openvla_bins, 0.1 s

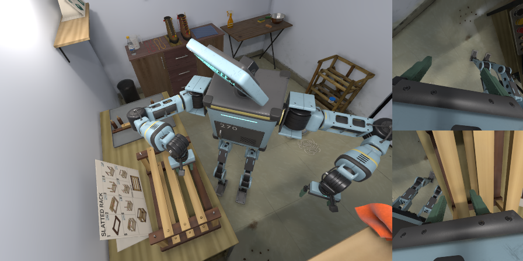R -54 191 885, 9 63 77, -94 31 -14, 53. L 580 334 886, 9 63 77, -92 -24 30, 110. Base. Camera 1084, -9 -63 -77

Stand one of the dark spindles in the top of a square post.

128 126 126 128 128 128 122 128 128 128 128 128 128 255 128 128 128
